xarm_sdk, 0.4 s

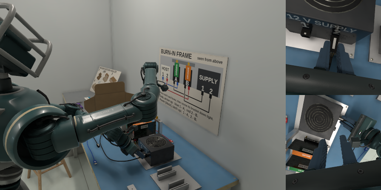R 566 -163 289, -1 -1 -100, -97 -26 1, 26. L 517 -150 53, 62 -23 -75, -34 -94 1, 14. Base. Camera -122 -772 669, 69 66 -31, 69 -72 0
right.set_servo_cartesian([566.0, -162.7, 288.6, 179.5, -0.4, -75.0])
right.set_gripper_position(201)
left.set_servo_cartesian([517.5, -150.2, 53.3, 179.6, -41.1, -19.6])
left.set_gripper_position(106)
base.move(0.0, 0.0, 0.0)

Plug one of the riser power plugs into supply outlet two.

right.set_servo_cartesian([565.5, -162.6, 288.9, 179.5, -0.4, -75.0])
left.set_servo_cartesian([513.0, -149.7, 53.0, 179.9, -40.7, -19.8])
left.set_gripper_position(222)
base.move(-0.5, 0.3, 0.0)
